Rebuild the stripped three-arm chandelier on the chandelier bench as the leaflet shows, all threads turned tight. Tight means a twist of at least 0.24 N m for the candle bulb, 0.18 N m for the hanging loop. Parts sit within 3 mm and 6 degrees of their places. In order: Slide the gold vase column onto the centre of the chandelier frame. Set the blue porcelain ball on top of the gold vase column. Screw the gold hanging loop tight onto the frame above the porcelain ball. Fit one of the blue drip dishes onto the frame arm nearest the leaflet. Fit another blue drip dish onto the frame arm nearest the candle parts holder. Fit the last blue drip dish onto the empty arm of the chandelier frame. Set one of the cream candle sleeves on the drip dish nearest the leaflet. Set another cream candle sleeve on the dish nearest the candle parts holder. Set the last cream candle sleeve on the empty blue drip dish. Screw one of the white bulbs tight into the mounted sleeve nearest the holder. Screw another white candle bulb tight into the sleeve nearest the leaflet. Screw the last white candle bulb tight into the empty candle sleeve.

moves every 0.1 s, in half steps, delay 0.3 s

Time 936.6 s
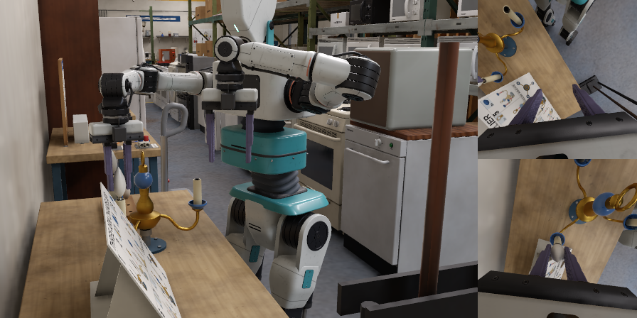C513 R422593569500600500594500535034e426527644 L495570551500600500600500491078e566519532

R500500500
hold
hold
hold
R500500500500500500513
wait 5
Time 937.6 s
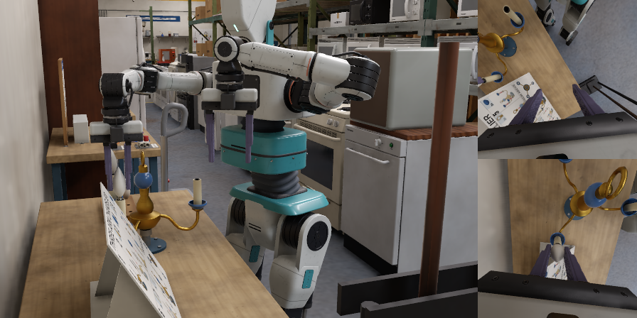C513 R422593569500600499597500525034e426527644 L495570551500600500600500491078e566519532

R500500500500496500500
R500502500500462500500
R498504501500418500500
R498502501500394500500
R500502500500390500500
R500502500500390500500
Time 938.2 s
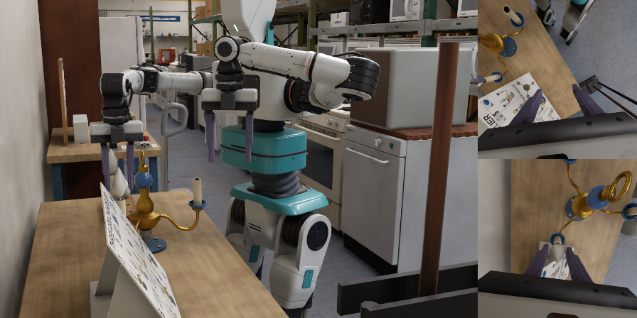C513 R422593569500600499593500537047e426527644 L495570551500600500600500491078e566519532

R502500499500388500500
R502500499500388500500
R500500500500388500500
R498500501498390501500
R500500500498390501500
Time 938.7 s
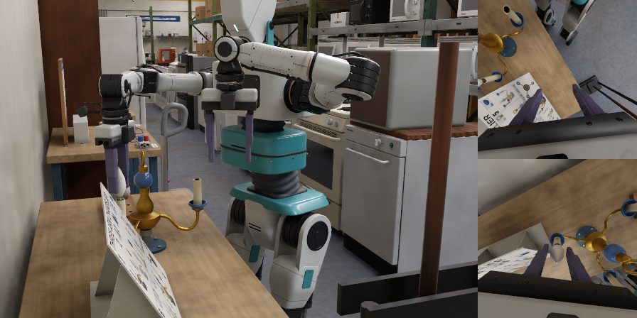C513 R422593569500600500515500599047e426528644 L495570551500600500600500491078e566519532

R500500500500388500500
R500500500500388500500
R500500500500390500500
R500500500500390500500
R500500500500390500500
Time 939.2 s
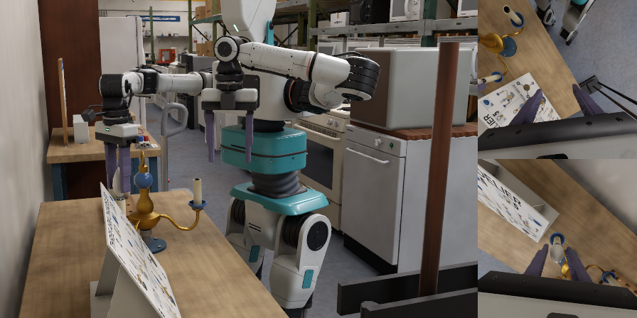C513 R422593569500600500420500560047e426528644 L495570551500600500600500491078e566519532

R500500500500390500500
R500500500500388500500
R500500500500388500500
R500500500500390500500
R500500500500390500500
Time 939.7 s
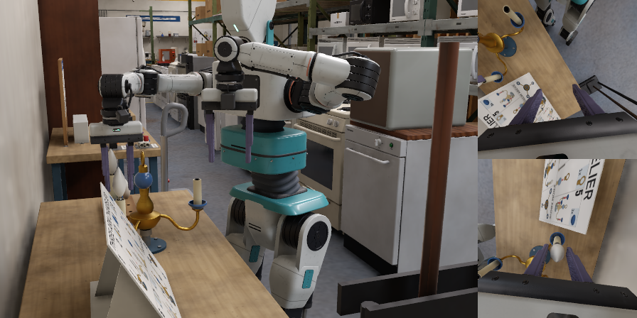C513 R422593569500600500408500460047e426529643 L495570551500600500600500491078e566519532

R500500500500388500500
R500500500500392500479
R500500500500428500500
R500500500500472500500
hold
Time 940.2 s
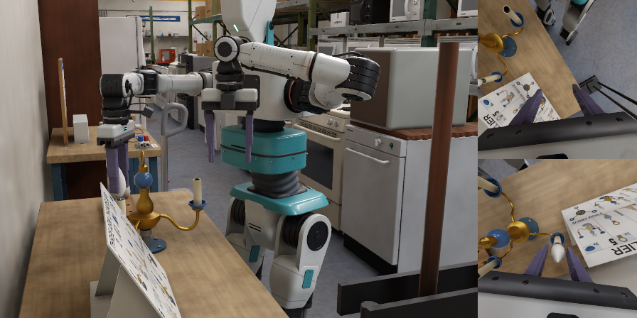C513 R422593569500600500492500400047e426529644 L495570551500600500600500491078e566519532

R498500501502504499500
R498500501502540499500
R498500501500584500500
R498502501501606502500
R498502501501610502500
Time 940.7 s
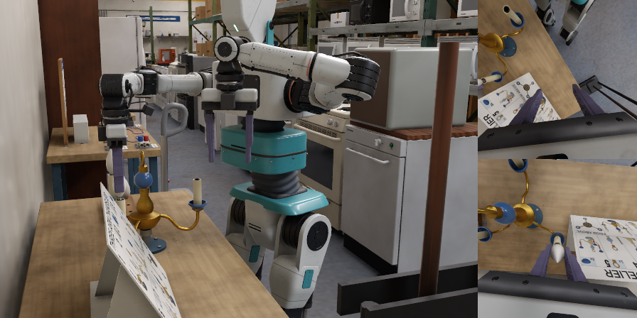C513 R422593568500600500523500403034e426529643 L495570551500600500600500491078e566519532

R498502501500610500500
R500502500502612499500
R500502500502612499500
R500502500500610500500
R498502501500612500500
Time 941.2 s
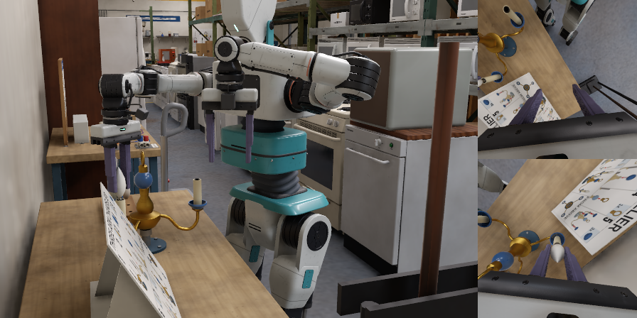C513 R422593569500600500435500424034e426529644 L495570551500600500600500491078e566519532

R498502501500612500500
R498502501500610500500
R498502501500610500500
R498502501500612500500
R498502501500612500500
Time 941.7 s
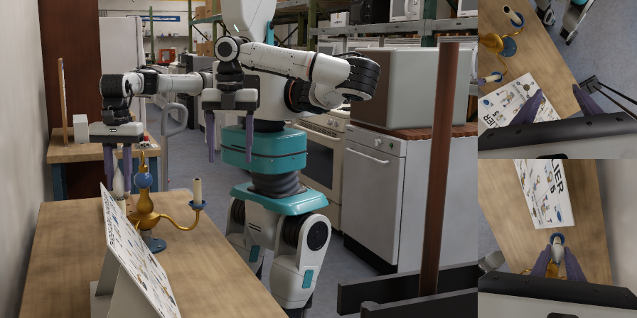C513 R422593569500600500402500521034e426529644 L495570551500600500600500491078e566519532

R498502501500612500500
R498502501500612500500
R498502501500610500500
R498502501500610500500
R498502501500612500500
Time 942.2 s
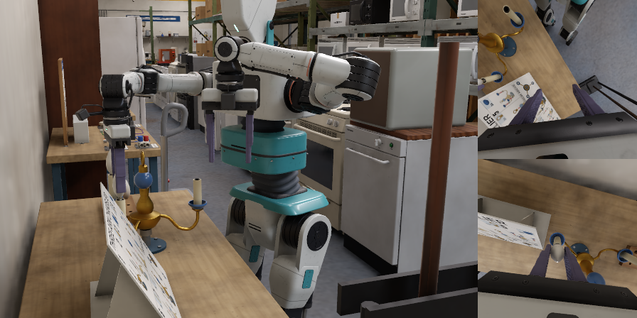C513 R422594569500600500471500596034e426528644 L495571551500600500600500491078e566519532

R498502501500612500500
R498502501500610500500
R498502501500608500500
R498502501500574500500
R498502501500528500500
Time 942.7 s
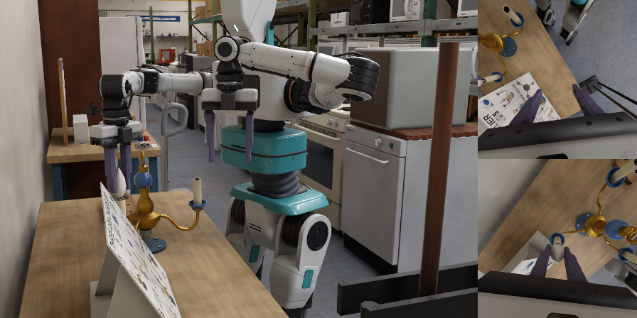C513 R422594568500600500570500571034e426528644 L495571551500600500600500491078e566519532

hold
hold
R498502501500500500513
hold
hold
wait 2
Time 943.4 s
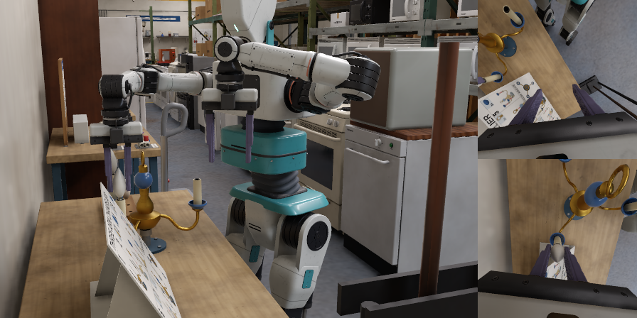C513 R422594568500600500597500525033e426528644 L495570551500600500600500491078e566519532

hold
R502498499500480500500
R500500500500438500500
R500500500500404500500
R500500500500390500500
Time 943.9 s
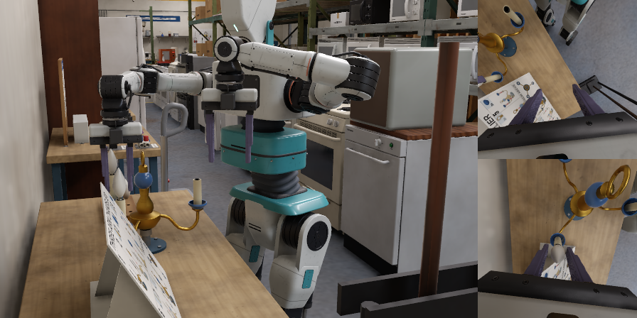C513 R422594569500600500597500525046e426528644 L495570551500600500600500491078e566519532

R502500499500388500500
R500500500500390500500
R500500500498390501500
R500500500498388501500
R500500500500388500500
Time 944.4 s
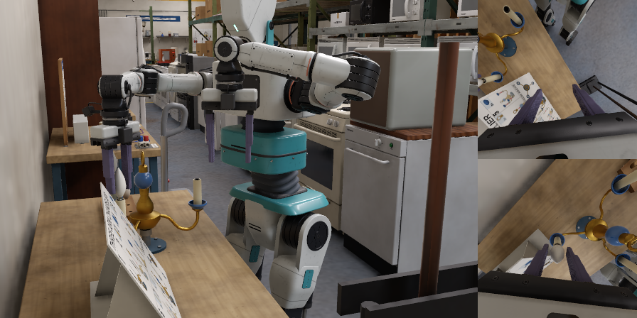C513 R422594569500600500545500589047e426528643 L495570551500600500600500491078e566519532

R500500500500390500500
R500500500500390500500
R500500500500388500500
R500500500500388500500
R500500500500390500500
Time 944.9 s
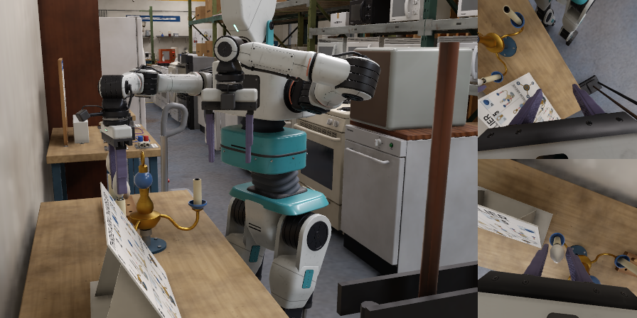C513 R422594569500600500444500583047e426529644 L495570551500600500600500491078e566519532

R500500500500390500500
R500500500500390500500
R500500500500388500500
R500500500500388500500
R500500500500390500500
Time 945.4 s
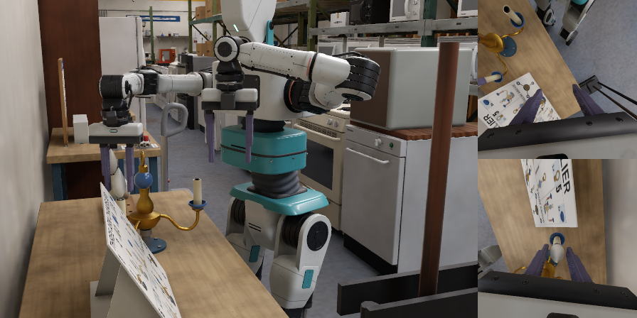C513 R422594569500600500400500491047e426529643 L495570551500600500600500491078e566519532

R500500500500390500500
R500500500502388499500
R500500500502388499500
R500500500500408500479
R498500501500452500500
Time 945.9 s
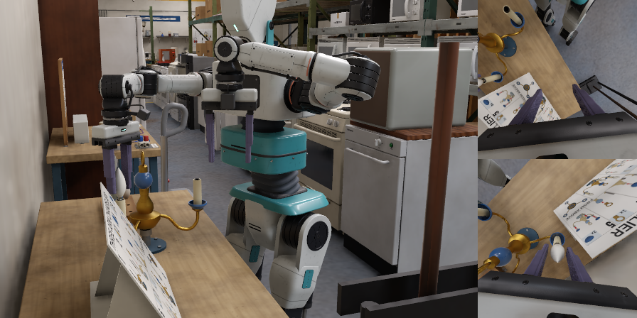C513 R422594569500600500460500408047e426530644 L495570551500600500600500491078e566519532

R500500500500486500500
hold
hold
hold
R500500500500518500500
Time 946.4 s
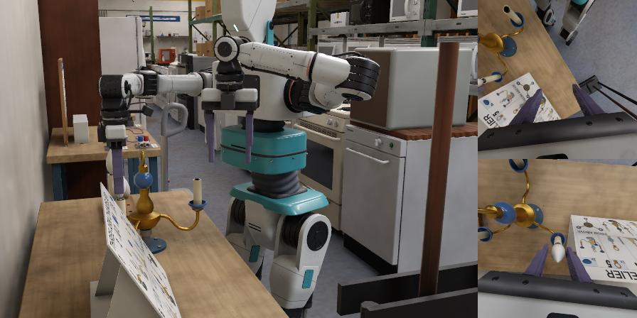C513 R422594569500600500524500403037e426530643 L495570551500600500600500491078e566519532

R500500500500562500500
R500500500500598500500
R500500500500610500500
R500502500500610500500
R500502500500610500500
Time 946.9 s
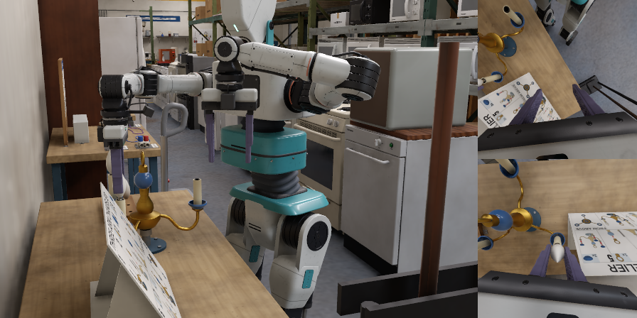C513 R422594568500600500503500400033e426530643 L495570551500600500600500491078e566519532

R500502500500612500500
R500502500500612500500
R500502500500610500500
R500502500500610500500
R500502500500612500500
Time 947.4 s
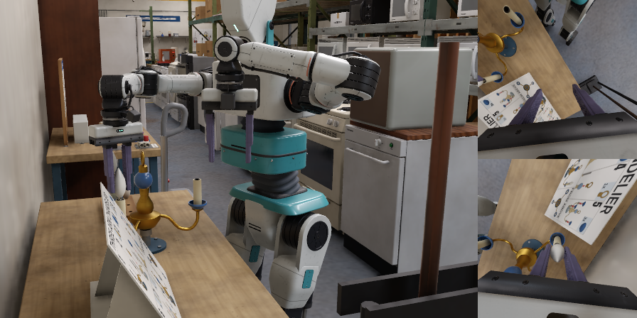C513 R422594569500600500414500449033e426529643 L495570551500600500600500491078e566519532

R499502498500612500500
R497502500500610500500
R497502500500610500500
R497502500500612500500
R497502500500612500500
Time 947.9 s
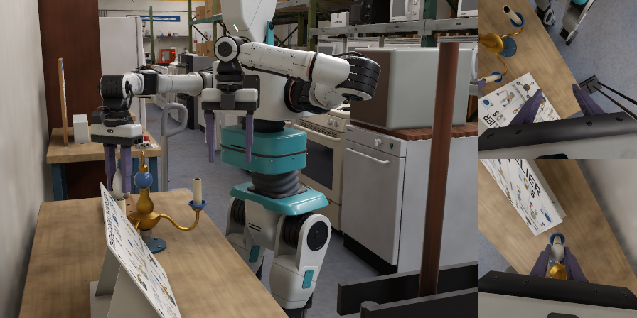C513 R422594569500600500414500551033e426529644 L495570551500600500600500491078e566519532

R497502500500612500500
R497502500500612500500
R498502501500612500500
R498502501500612500500
R498502501500610500500
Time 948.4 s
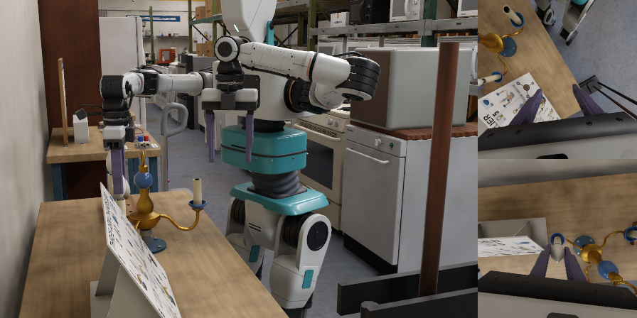C513 R422594568500600500503500600033e426529644 L495570551500600500600500491078e566519532

R498502501500610500500
R498502501500594500500
R498502501500550500500
R498502501500514500500
hold
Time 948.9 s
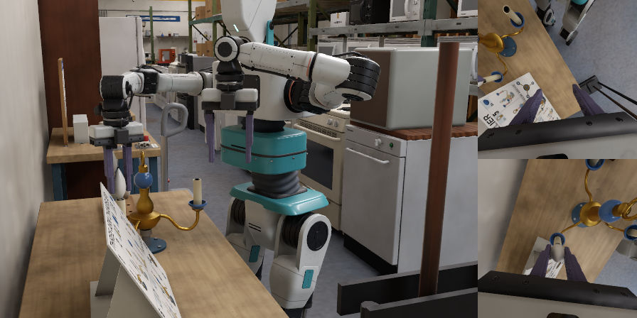C513 R422594568500600500589500546033e426528644 L495571551500600500600500491078e566519532

hold
R498502501500500500513
hold
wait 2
R500500500
hold
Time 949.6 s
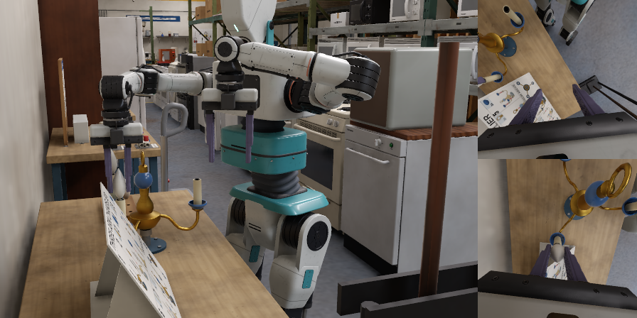C513 R422594568500600499597500525033e426528644 L495570551500600500600500491078e566519532

R500498500500482500500
R500498500500438500500
R500500500500404500500
R500500500500392500500
R502500499500388500500
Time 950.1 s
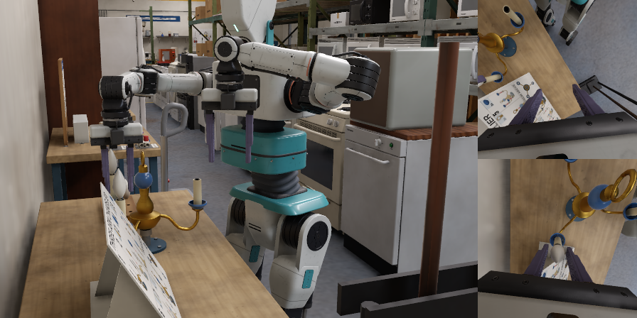C513 R422594569500600500593500537046e426528644 L495570551500600500600500491078e566519532

R502500499500388500500
R500500500500388500500
R500500500500390500500
R500500500498390501500
R500500500498388501500
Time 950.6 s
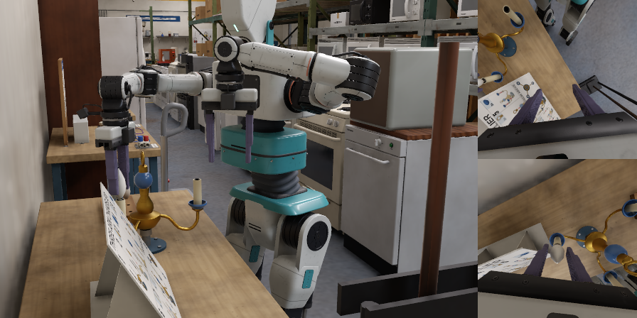C513 R422594569500600500515500599046e426529644 L495570551500600500600500491078e566519532

R500500500500388500500
R500500500500390500500
R500500500500390500500
R500500500500390500500
R500500500500388500500
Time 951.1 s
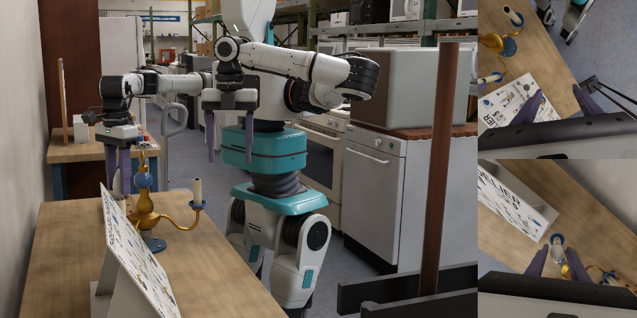C513 R422594569500600500420500560046e426529644 L495570551500600500600500491078e566519532

R500500500500388500500
R500502500500390500500
R500502500500390500500
R500500500500388500500
R500500500500388500500
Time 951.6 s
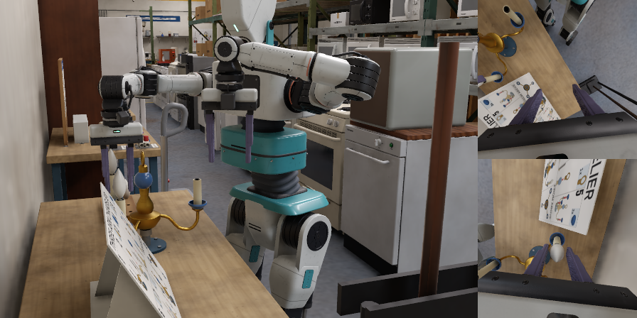C513 R422594569500600500409500459046e426530644 L495570551500600500600500491078e566519532

R500500500500390500500
R500500500500390500500
R500500500500406500473
R500500500500450500500
hold
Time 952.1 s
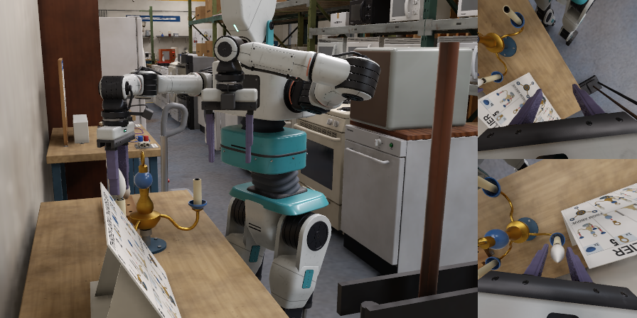C513 R422594569500600500491500400046e426530644 L495570551500600500600500491078e566519532

hold
hold
hold
R498500501502518499490
R498500501502562499490
R498500501501598502490
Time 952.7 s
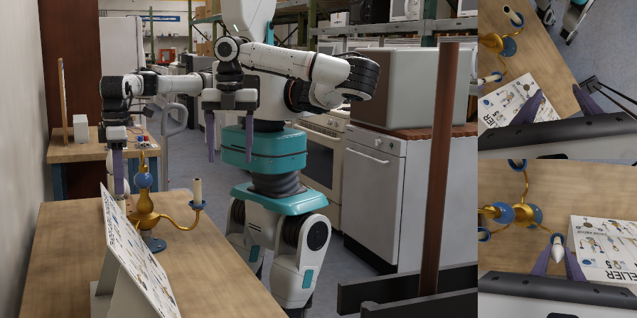C513 R422595568500600500524500403033e426530644 L495571551500600500600500491078e566519532

R498500501501610502500
R498500501500610500500
R498500501502610499500
R498500501502612499500
R500500500502612499500
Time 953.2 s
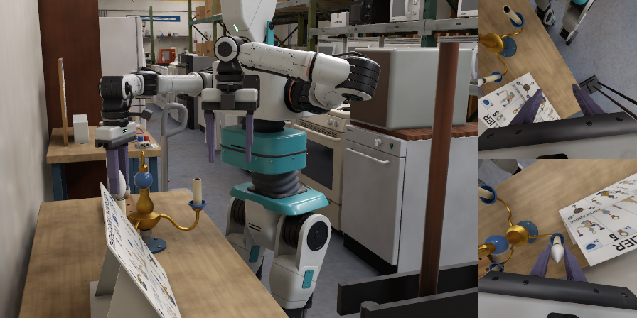C513 R422595569500600500462500408033e426530644 L495570551500600500600500491078e566519532

R498500501502612499500
R498500501502610499500
R498500501502610499500
R498500501500612500500
R498500501500612500500
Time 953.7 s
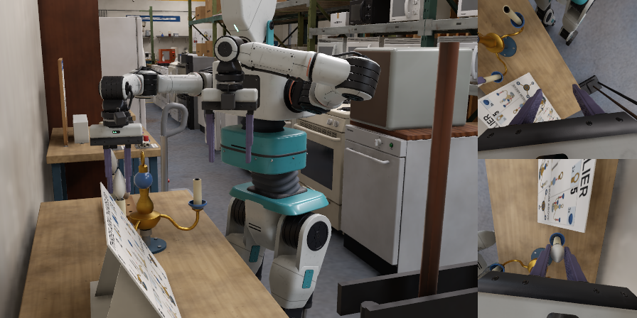C513 R422595569500600500401500489033e426530644 L495570551500600500600500491078e566519532

R498500501500612500500
R498498501500612500500
R498498501500612500500
R498498501500612500500
R498498501500610500500
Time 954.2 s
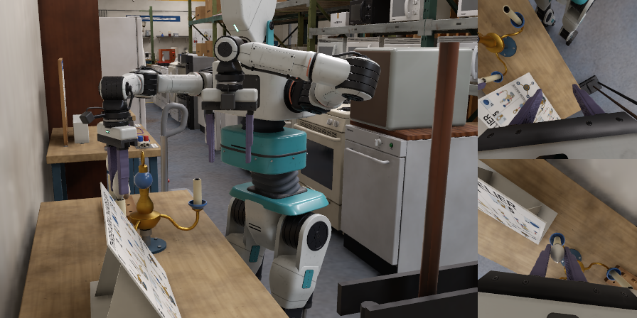C513 R422595569500600500442500582033e426529644 L495571551500600500600500491078e566519532

R498498501500610500500
R498498501500612500500
R498498501500614500500
R500498500500614500500
R500498500500598500500
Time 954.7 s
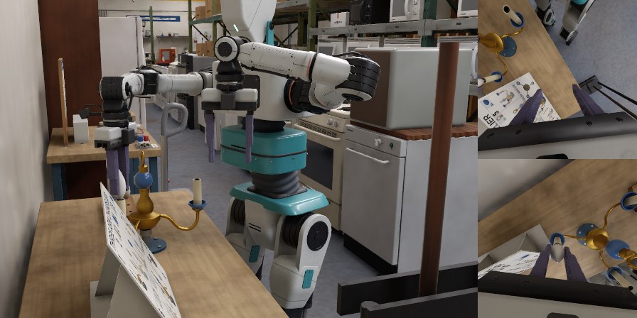C513 R422595568500600500543500590033e426529644 L495571551500600500600500491078e566519532

R500500500500556500500
R499500498500518500490
R499500498500506500490
R499500498500504500490
hold
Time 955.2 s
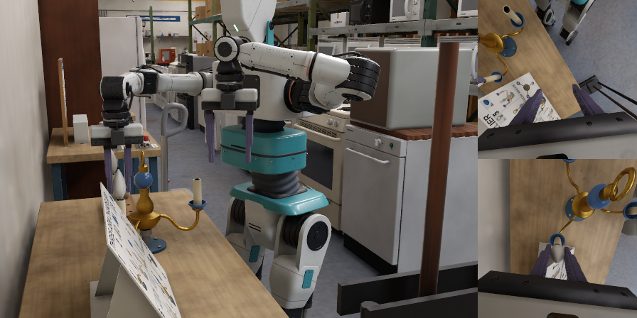C513 R422595569500600500596500528033e426528644 L495570551500600500600500491078e566519532

hold
hold
hold
R499500498500504500513
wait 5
R501472502
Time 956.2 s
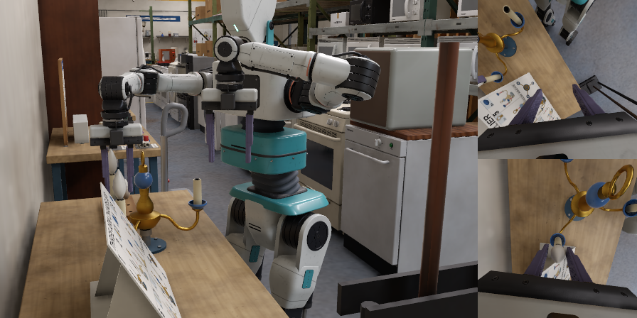C513 R421595569500600500597500526046e426528644 L495570551500600500600500491078e566519532

R501438502
R501406502
R499388506499494498512
R494400526500482500500
R489426550502468499500
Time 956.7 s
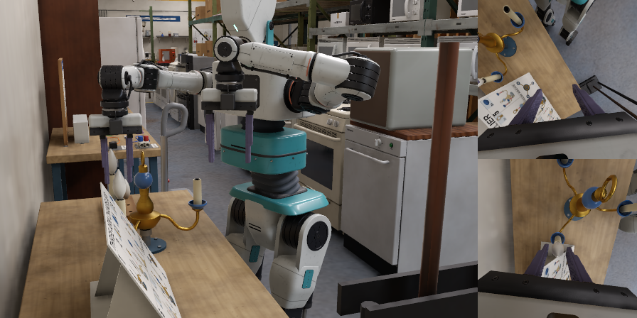C513 R422585569500600500597500525046e426525644 L495571551500600500600500491078e566519532

R483464576502450499500
R478496597500434500500
R475514613500424500500
R475520623502416499500
R474522626503414498500
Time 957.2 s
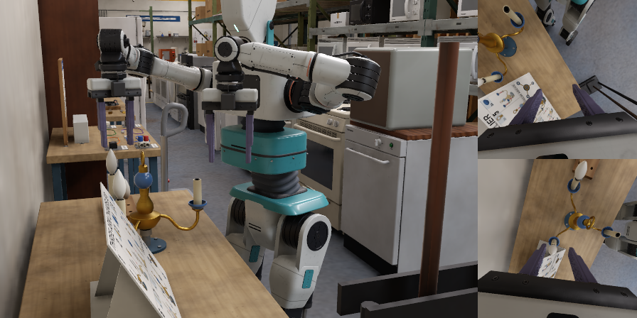C513 R419566582500600500584501554058e421514653 L495571551500600500600500491078e566519532

R473522627503414498500
R473522627502412499500
R474522629502412499500e483524625
R474522629503414500500e496522626
R474522629503414500500e508526625
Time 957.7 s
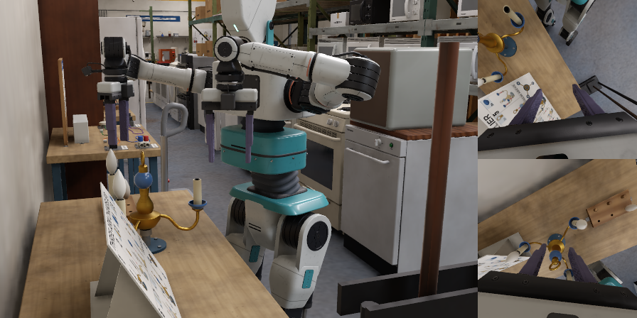C513 R412571616500600499520501598058e404519686 L495571551500600500600500491078e566519532

R473522627503412498500e519528619
R473522627503412498500
R473522627502414499500
R474522626502414499500
R474520626503412500500
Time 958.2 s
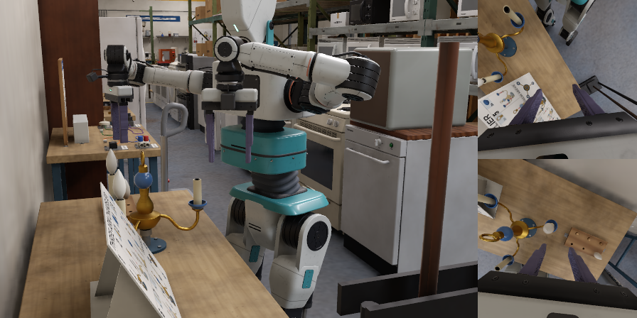C513 R404576651500600499440501580058e404526721 L495571551500600500600500491078e566519532

R473520627501412502500
R473520625500414500500
R475520621502416499500
R476534611503424500500
R477556599503432500500e568510547 Le500500500
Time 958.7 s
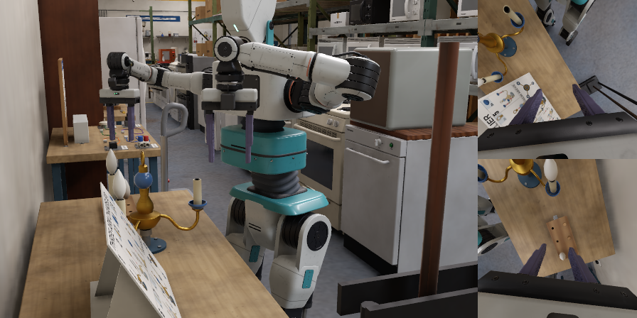C513 R397582687500600499400500510058e421533753 L495571551500600500600500491078e566519532

R483586573503448500500e550508533
R490610544501468502500e531500520
R495616521501484502500e510496507
R499606506e494498499
R500580500e489500495
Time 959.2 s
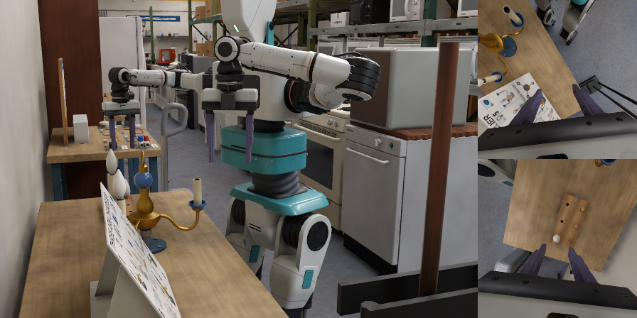C513 R392599712500600500413500451058e440535768 L495570551500600500600500491078e566519532

R499550498e490500497
R500526497e493500497
Re500500500
R500500500
hold
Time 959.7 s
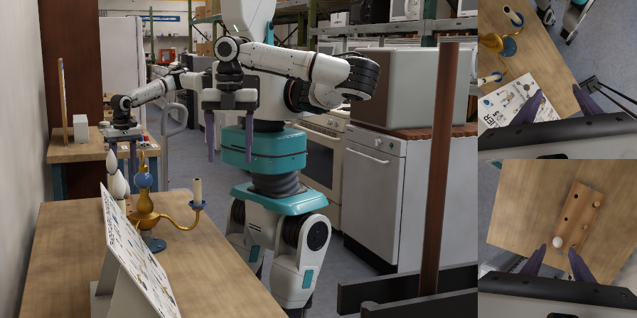C513 R391621714500600500415500447058e440535768 L495570551500600500600500491078e566519532

hold
R500524500
R500550500
R500564500
R500566497
R500554497
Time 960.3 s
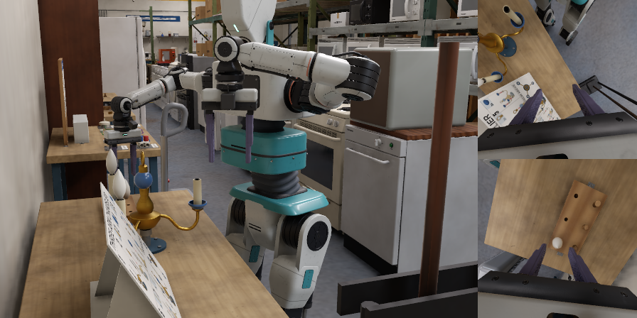C513 R392623714500600500415500447058e440535768 L495570551500600500600500491078e566519532

R500538500
R500520500
hold
hold
R500500500499500498468
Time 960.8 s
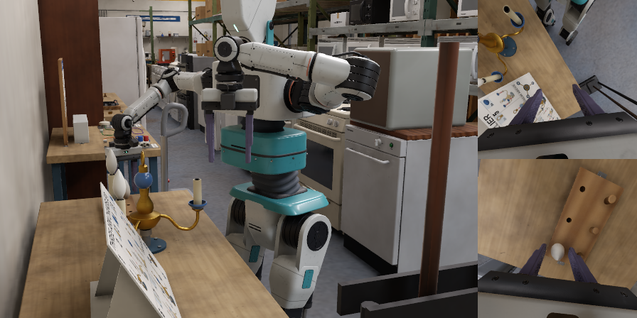C513 R392639714500600500415500447058e434535764 L495570551500600500600500491078e566519532

R500500500
hold
hold
hold
hold
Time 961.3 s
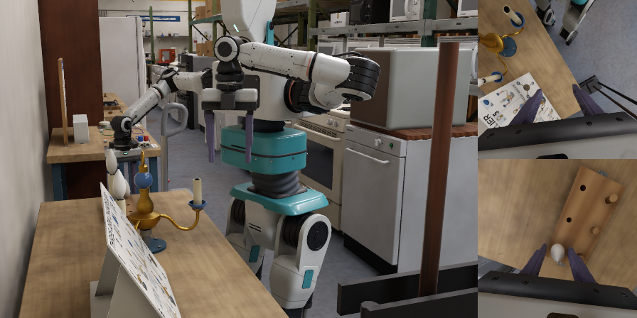C513 R391640714500600500415500447043e434535764 L495570551500600500600500491078e566519532

R500496500500500500492
R500474500
R500446500
R500414500
R500390497500498500500e529500521
R509380489502490499500e525506514
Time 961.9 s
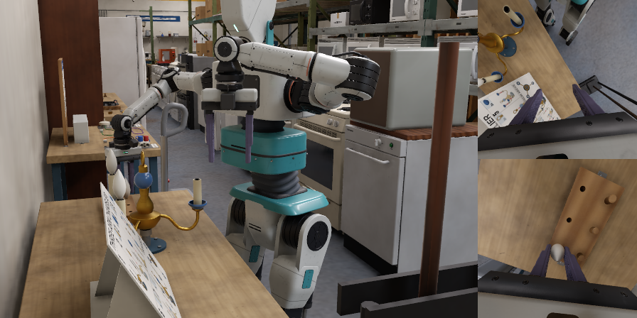C513 R392637714500600500415500447033e435535764 L495571551500600500600500491078e566519532

R518384477502478499500e509508506
R536404457502460499500
R554424437502440499500
R567446418502426499500
R574464408500416497500
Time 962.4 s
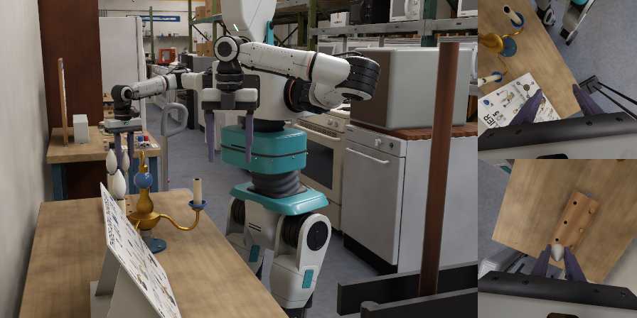C513 R393608711500600500420499440033e442535769 L495570551500600500600500491078e566519532

R578472406499412498500
R578474406499412498500
R579474404499414498500
R579474404500414497500
R578472406500412497500e418480389
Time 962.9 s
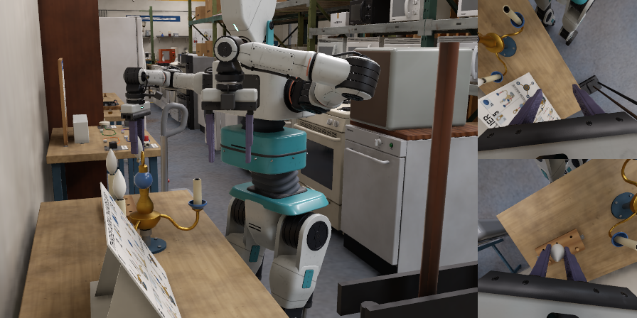C513 R411594689499600500478500402033e430534761 L495571551500600500600500491078e566519532

R579472404498412497500e431468375
R579472404499414498500
R579472404499414498500
R578472403498412497500
R579474404498412497500
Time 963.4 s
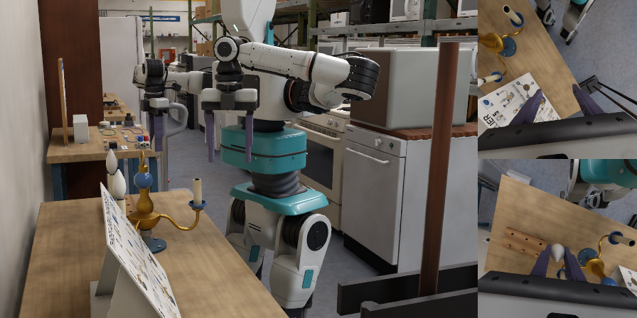C513 R433586663500600500558501418033e408529733 L495571551500600500600500491078e566519532

R579474404499414498500e508476352
R576474407499416498500e524478361
R569486417499424498500e530490383
R558506429497436500500
R540534449497456500500
